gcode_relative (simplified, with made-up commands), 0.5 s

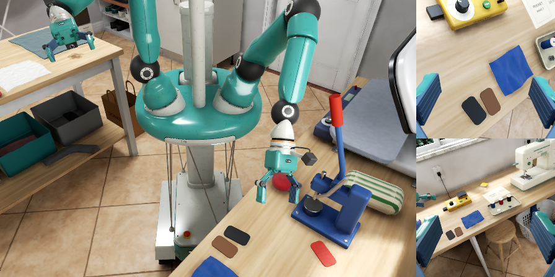R 311 -341 498, 91 38 -17, 36 -92 -15, 96. L 625 192 222, 67 -12 -73, 26 -88 39, 96. Camera 1116 -3 858, -76 3 -64, 4 100 0

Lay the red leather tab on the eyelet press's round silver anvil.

T2 G91 G1 X25.9 Y62.8 Z-58.1 A10.5 B3.7 C15.1 S96.0
